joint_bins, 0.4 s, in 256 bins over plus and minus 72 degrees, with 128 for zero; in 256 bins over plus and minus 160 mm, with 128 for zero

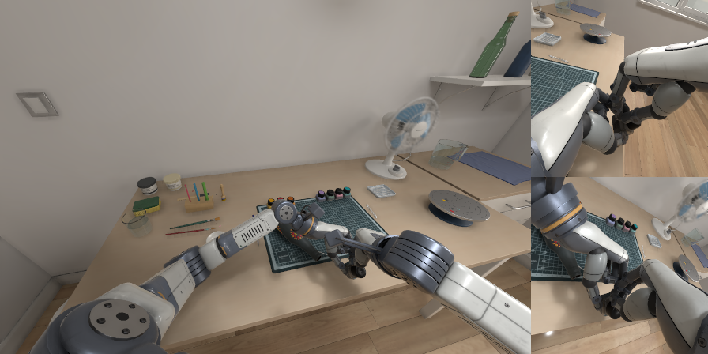R joints 68 28 -70 117 41 -90 66, 442 -7 124, 2 2 -100, 97 22 3, 0, tips 22 47 120, 23 57 125, 6 56 124, -11 43 56, -22 42 51. L joints 33 31 -32 98 81 -62 23, 444 0 101, -34 -70 -63, -91 42 1, 15, tips 9 -27 124, 14 -70 126, 6 -45 63, -11 -43 55, -22 -42 50. Torso joints 482. Camera 114 48 542, 70 45 -56, 54 -84 0

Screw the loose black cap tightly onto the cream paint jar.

128 128 128 128 128 128 128 95 127 101 132 130 145 130 128 145 130 128 127 133 128 127 132 128 128 128 128 128 128 128 0 128 128 128 128 128 128 128 128 128 128 128 128 128 128 128 128
